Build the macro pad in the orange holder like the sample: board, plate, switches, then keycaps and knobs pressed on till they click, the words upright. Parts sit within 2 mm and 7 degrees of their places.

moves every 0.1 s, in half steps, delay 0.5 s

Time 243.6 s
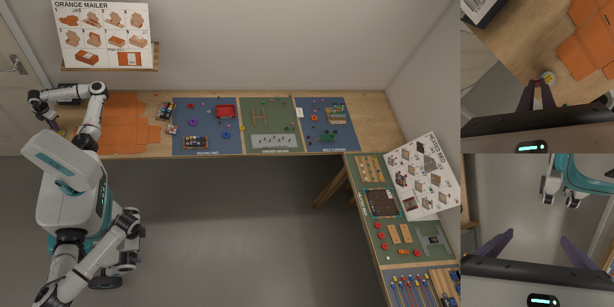C559 R440835333500600500490500599128e398767271 L292887500500600501590501456017e365821518

L604490533498564498500
L615500537498572498500e636470466
L621502538500574498500e641462449
L621498538500574498500e630466435
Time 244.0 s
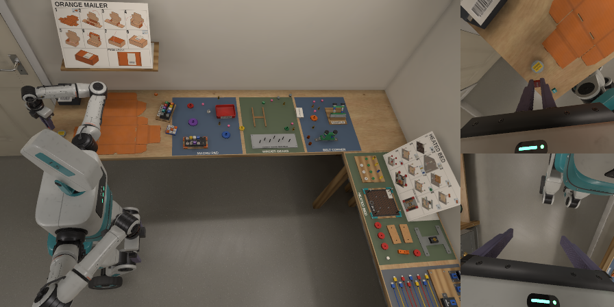C559 R440835333500600500490500599128e398767271 L297871496499600500585501447017e370821518

L619500537500574500500e619466421
L619500539500576498500e608468413
L621498538500576498500e591486412
L621500536500574498500
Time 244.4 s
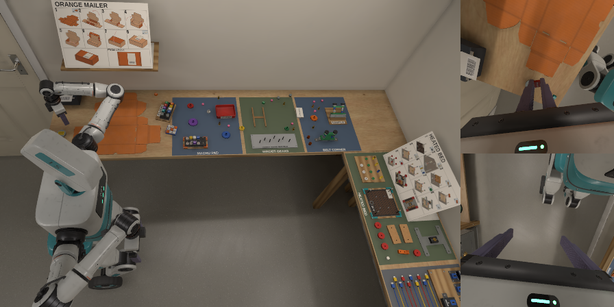C559 R440835333500600500490500599128e398767271 L321869504499600500548500412017e398816511

L622500530502574498500
L621500516502576498500
L622500499500576500500
L621500485500576498500
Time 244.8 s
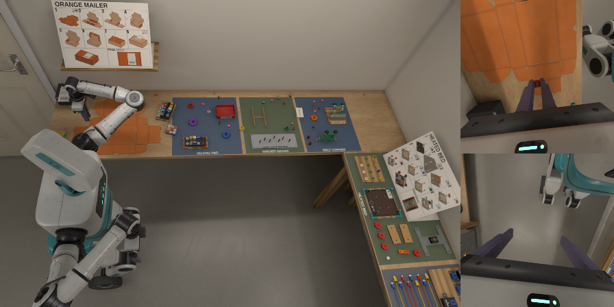C559 R440835333500600500490500599128e398767271 L347868512499600500492500400017e422811492

L622500477500578498500
L623500473500578498500
L623500473500578498500
L623500473500578498500
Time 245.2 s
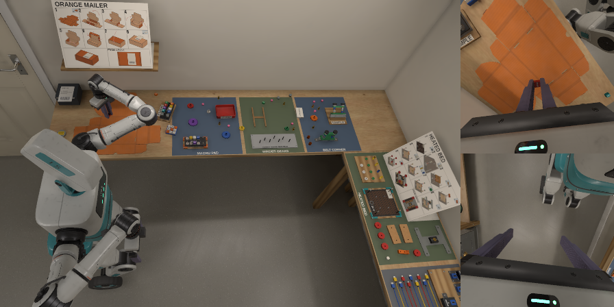C559 R440835333500600500490500599128e398767271 L374868517499600500438500421017e436812470

L623500473500576498500
L623498473500576498500
L621500473500578498500
L621500473500578500500
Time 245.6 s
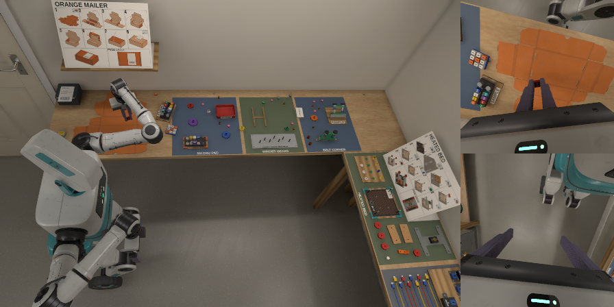C559 R440835333500600500490500599128e398767271 L401868512500600501405500470017e442813446

L623500473500578498500
L623500473500578498500
L623500475500576498500
L620512475500574498500e501498504
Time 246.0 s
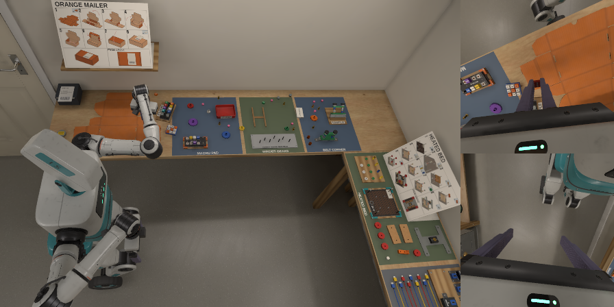C559 R440835333500600500490500599128e398767271 L429868506500600500404500529017e442814431

L614532477500572498500e502504510
L594554482499560496500e502518510
L565574488499542496500
L538570495500524498500
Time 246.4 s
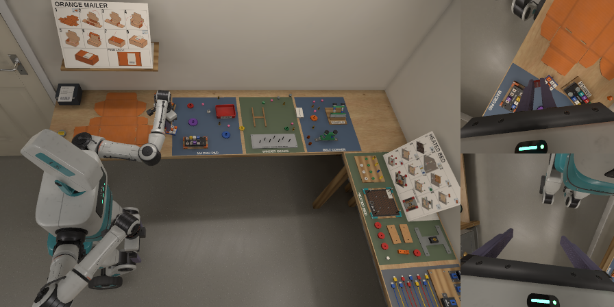C559 R440835333500600500490500599128e398767271 L456868499499600500438499579017e441814427

L516548501
L502524502
L498508502
hold
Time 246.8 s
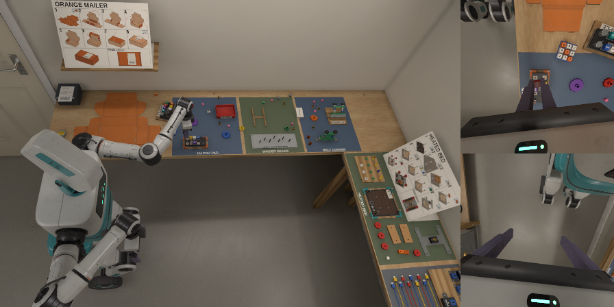C559 R440835333500600500490500599128e398767271 L478877494500600500483500599017e442818429

hold
hold
L500500500
hold
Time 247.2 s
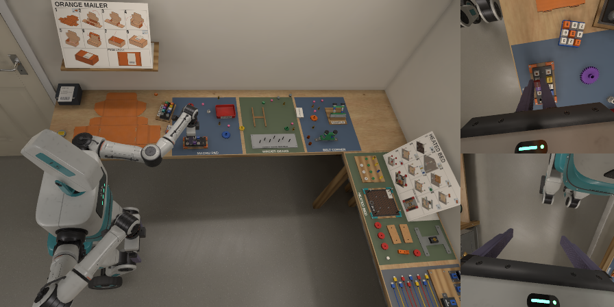C559 R440835333500600500490500599128e398767271 L482886493500600499490501600017e442822430

hold
L500506500502502500500
L500510500
L500514500
L498518500
L498516500
L500512500
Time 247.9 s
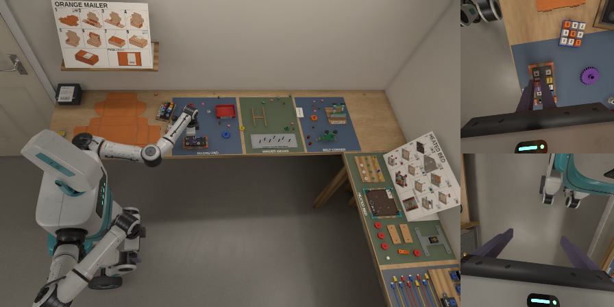C559 R440835333500600500490500599128e398767271 L482887494500600500491500600017e442822430

hold
L500504500
hold
hold
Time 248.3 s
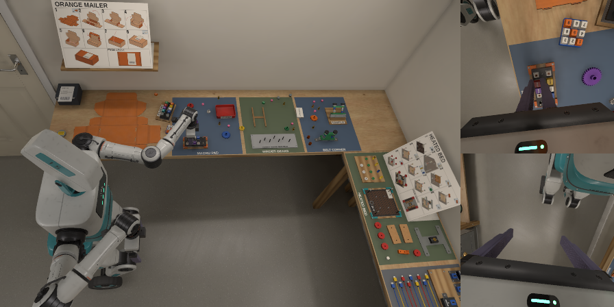C559 R440835333500600500490500599128e398767271 L482890494500600500491500600017e442824429

L500504500500502500510
L500504500500502500506
L500504500500500500500
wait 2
L500498500
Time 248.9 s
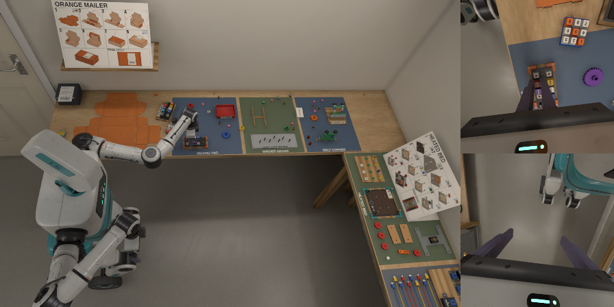C559 R440835333500600500490500599128e398767271 L482891494500600500491500600017e442824429

L500494500
L502486502
L502480502
L502478500
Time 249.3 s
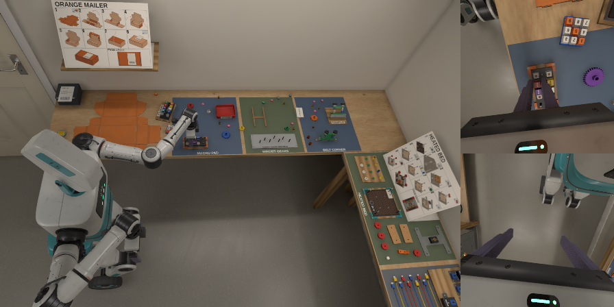C559 R440835333500600500490500599128e398767271 L482891494500600500491500600023e442825429

L502482500
L500492500
hold
hold
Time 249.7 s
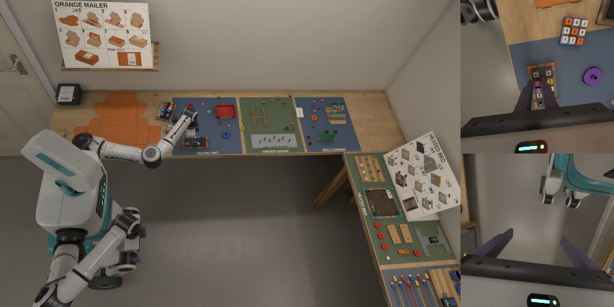C559 R440835333500600500490500599128e398767271 L482889494500600501491500600023e442823430

L500500500500500500477
hold
hold
hold
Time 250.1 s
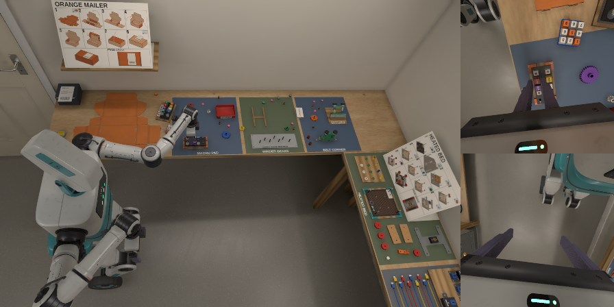C559 R440835333500600500490500599128e398767271 L482886494500600501491500600023e442822430

hold
hold
L500504500
L500510500
L500516500
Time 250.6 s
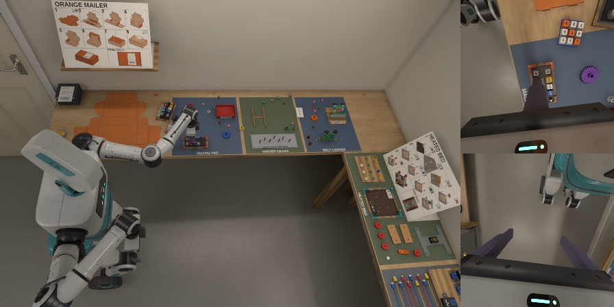C559 R440835333500600500490500599128e398767271 L482886494500600501491500600000e442822430

L500522500
L500524500
L500530500e500508500
L500530500e500506500
L500532500
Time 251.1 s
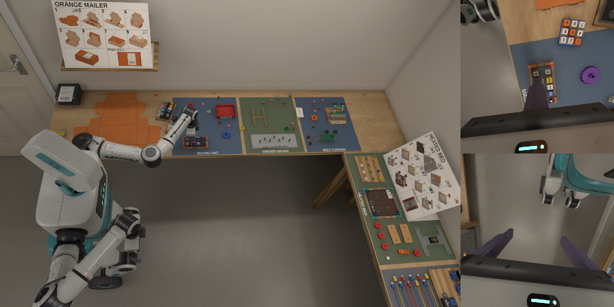C559 R440835333500600500490500599128e398767271 L482888494500600500491500600000e442823430

hold
hold
L500514500
L500498500498500502527
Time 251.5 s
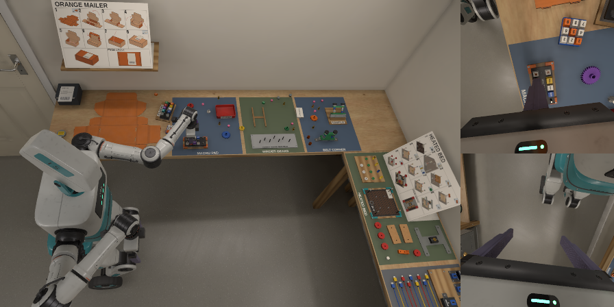C559 R440835333500600500490500599128e398767271 L482889494501600501491499600000e442823430

L500484500
L498472500
L495470507501494496500
L487476517501488494500
L468484535502474489500
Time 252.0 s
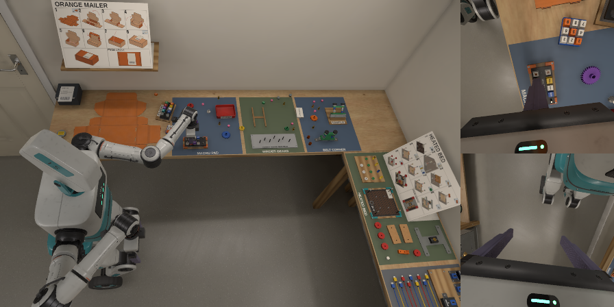C559 R440836333500600500490500599128e398767271 L482889494500600501491499600000e442823430

L449494554503458485500
L434500573506444480500e502496510
L423500588510436480500e501496514
Re500504500 L418500593512434479500e501502516
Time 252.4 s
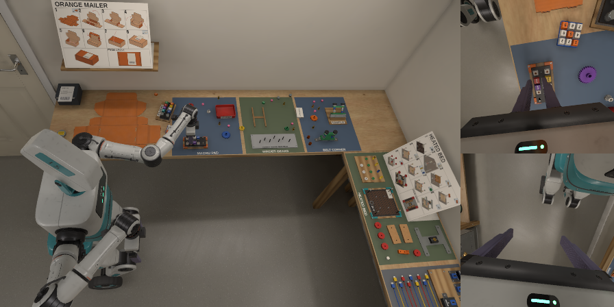C559 R440835333500600500490500599128e398767271 L481883495502600501488499599027e442820430

L416498593515432481500e503512518
Re500494500 L415496597519432484500e502512520
L412502596522434488500e502520522
L412498594522434490500e502524520
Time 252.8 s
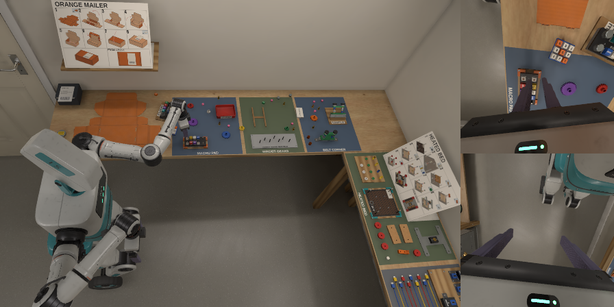C559 R440835333500600500490500599128e398767271 L469882508513599507455500589027e442819431

L410494594525434491500e501530524
L413496588524436496500e499532529
L421498578522444498500e498532531
L442504558516458501500e498532521
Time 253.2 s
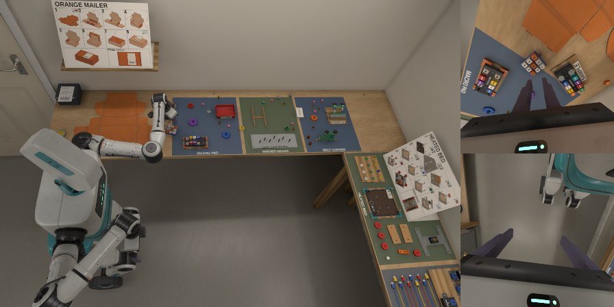C559 R440836333500600500490500599128e398767271 L450882529518594528416500555027e443822436

L462506538513474502500e497522517
L480516524506486501500
L492522520
L495516540
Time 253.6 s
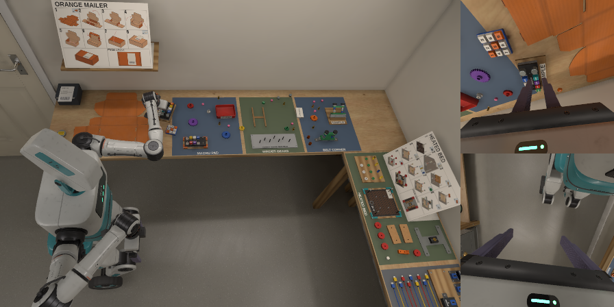C559 R440835333500600500490500599128e398767271 L431881549504587550400500509027e443829443

L494506566
L493502591
L491500603
L491500595
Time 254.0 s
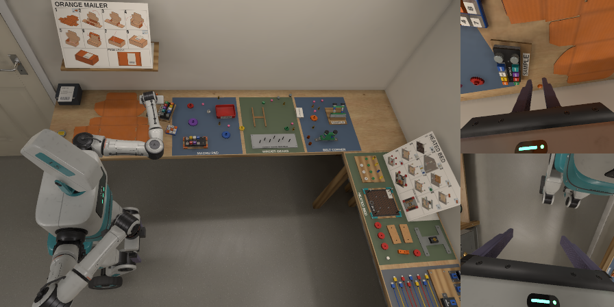C559 R440835333500600500490500599128e398767271 L423883558494583556400499490027e442833447

L492498577
L497498549
L499498525
hold
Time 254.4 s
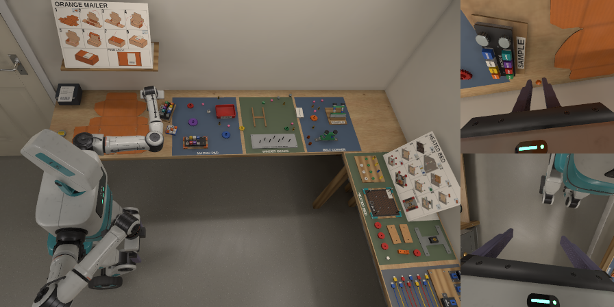C559 R440835333500600500490500599128e398767271 L422885574494583555400499490027e438833465

L500500502
hold
hold
hold
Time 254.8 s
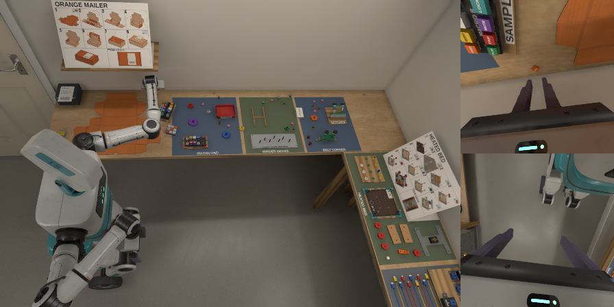C559 R440835333500600500490500599128e398767271 L421885588494583555400499490027e434833477

hold
hold
L501500494
L503500483502500498500e510492486
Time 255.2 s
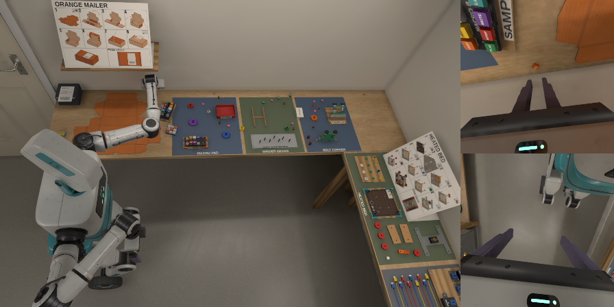C559 R440835333500600500490500599128e398767271 L420885589494583556400499491027e434833477

L504500458
L508498433
L509498409
L509500397
L509500405
L508498423e512494424
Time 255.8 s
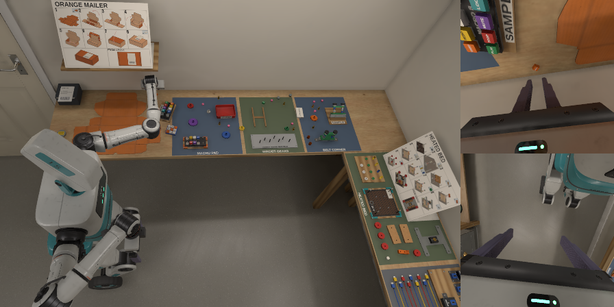C559 R440835333500600500490500599128e398767271 L421885586495582556400500491027e436833472

L504492455496502501500
L501486486496506501500
L498490521494518501500
L497498551492532501500
